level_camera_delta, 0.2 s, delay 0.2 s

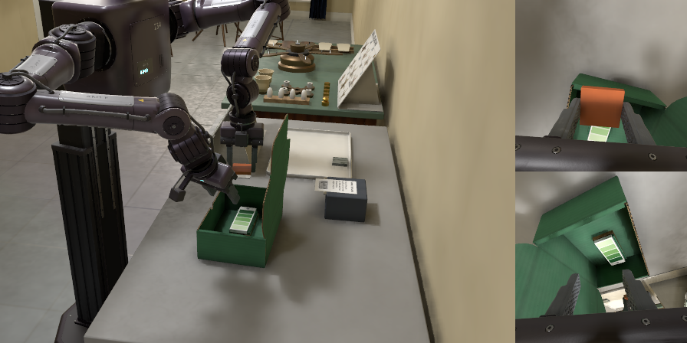R -65 596 1106, 30 81 51, -84 -2 54, 54. L -28 628 1321, 0 100 0, 100 0 -4, 51. Base. Camera 1546, 1 44 90, 100 -2 0

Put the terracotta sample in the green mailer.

R500500500 L508539422500517501489 B500500500
